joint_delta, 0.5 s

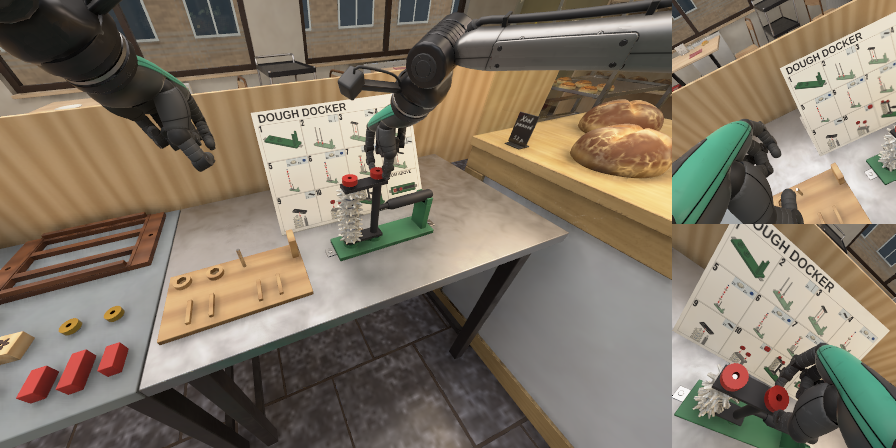R joints 132 20 -108 78 95 -55 36, 653 15 192, 0 1 -100, 91 41 0, 11, tips 8 29 124, 22 66 125, 7 44 69, -10 42 62, -21 41 57. L joints 133 72 -83 125 80 -94 85, 496 243 281, 13 -23 -97, -87 -50 0, 25, tips 16 -19 106, 16 -75 108, 7 -44 74, -10 -40 66, -21 -40 59. Torso joints 134. Base. Head 10 24. Camera 213 16 418, 75 16 -64, 17 -98 -5

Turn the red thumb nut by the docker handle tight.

R500500500500500500501508t508494500i493506500m500500500r500500500l500500500 Lt500500500m500500500r500500500l499500499 B500500500 E499500
